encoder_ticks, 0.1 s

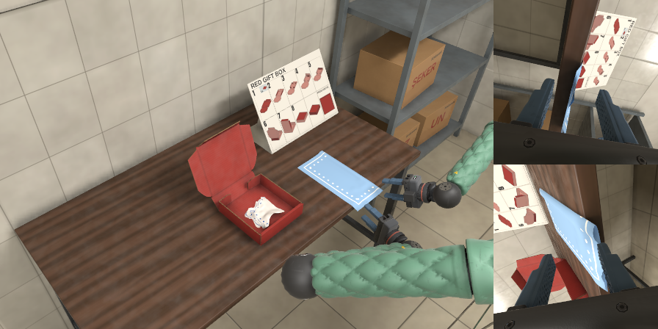R joints 57 53 -105 134 -25 -75 13, 595 -138 40, 91 16 -37, -38 2 -93, 51. L joints 64 28 -123 118 -45 -93 23, 597 -23 -3, 97 -26 0, 0 0 100, 51. Torso joints 709. Base. Camera 147 1037 1214, 52 -52 -68, -71 -70 0
2698,2648,858,3573,1766,1192,2201,51,2771,2364,650,3395,1534,990,2312,51,709,0,0,2048

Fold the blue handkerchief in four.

2669,2639,841,3549,1649,1172,2225,51,2770,2363,650,3395,1534,990,2313,51,710,0,0,2048
